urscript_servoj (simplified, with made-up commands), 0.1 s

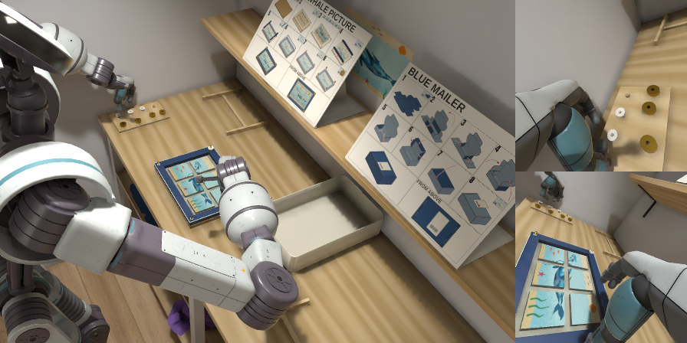R joints 67 31 -84 105 43 -42 22, 582 132 93, 7 15 -99, 50 85 16, 110, tips 22 -7 153, 34 123 155, 9 123 155. L joints 10 92 -42 96 32 -35 94, 466 759 46, -1 0 -100, -71 -71 0, 17, tips 24 -32 133, 26 -84 136, 9 -54 93. Torso joints 548. Base. Camera -26 -972 1342, 40 61 -68, 86 -51 5
right: servoj([1.1684, 0.5324, -1.4629, 1.8391, 0.7501, -0.7337, 0.3878])
right: rq_move(20)
right: set_thumb([0.022, -0.007, 0.153])
right: set_index([0.034, 0.123, 0.155])
right: set_middle([0.009, 0.123, 0.155])
left: servoj([0.1832, 1.6035, -0.7364, 1.6704, 0.5615, -0.6089, 1.6464])
left: rq_move(218)
left: set_thumb([0.024, -0.032, 0.133])
left: set_index([0.026, -0.084, 0.136])
left: set_middle([0.009, -0.054, 0.093])
set_torso([0.548])
set_base([0.000, 0.000, 0.0000])

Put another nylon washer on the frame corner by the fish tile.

right: set_index([0.033, 0.123, 0.154])
left: servoj([0.1871, 1.5856, -0.7306, 1.6603, 0.5611, -0.6168, 1.6315])
left: rq_move(219)
left: set_thumb([0.024, -0.031, 0.134])
set_base([0.000, 0.000, -0.0001])
